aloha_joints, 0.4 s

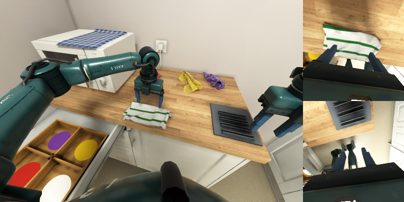R joints 106 71 -86 128 -74 102 -112, 334 -280 321, 0 0 -100, -18 -98 0, 48. L joints 88 24 -85 87 -92 94 -128, 493 77 230, 0 1 -100, -20 -98 -1, 97. Torso joints 412. Base. Head 8 42. Camera 112 11 587, 73 11 -67, 14 -99 0
[1.534, 0.413, -1.486, 1.525, -1.613, 1.644, -2.233, 0.88, 1.844, 1.247, -1.493, 2.226, -1.292, 1.783, -1.948, 0.44, 0.412, 0.000, 0.000, 0.000, 0.141, 0.735]

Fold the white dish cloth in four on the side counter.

[1.527, 0.514, -1.483, 1.627, -1.611, 1.644, -2.224, 0.68, 1.813, 1.010, -1.550, 2.183, -1.334, 1.684, -1.781, 0.41, 0.412, 0.000, 0.000, 0.000, 0.144, 0.733]
